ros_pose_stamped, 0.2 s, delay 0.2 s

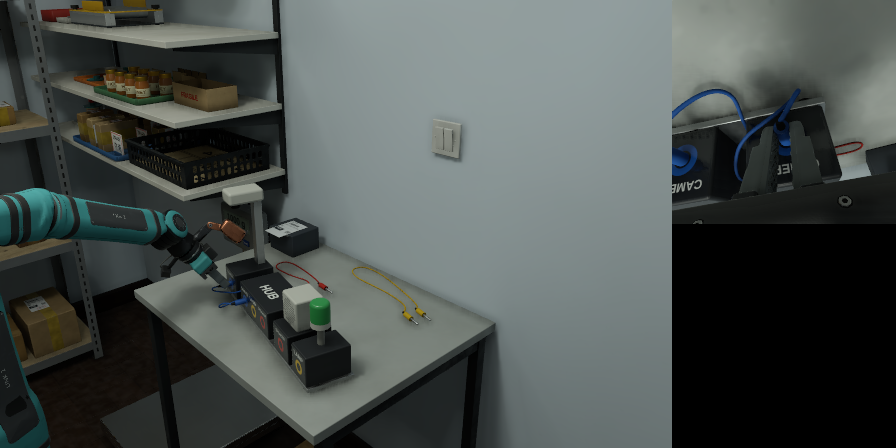R 647 41 55, 53 -24 -81, 41 91 -1, 12. Base. Camera -305 -1092 816, 73 57 -38, 61 -79 -2
pose: {position: {x: 0.6471, y: 0.0415, z: 0.0552}, orientation: {x: 0.198, y: 0.930, z: -0.068, w: 0.301}}
gripper: {position: 0.0124}
base: {forward: 0.0000, left: 0.0000, turn_left: 0.000}

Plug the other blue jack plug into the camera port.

pose: {position: {x: 0.6479, y: 0.0411, z: 0.0543}, orientation: {x: 0.194, y: 0.928, z: -0.067, w: 0.310}}
gripper: {position: 0.0304}
base: {forward: 0.0009, left: -0.0003, turn_left: -0.001}
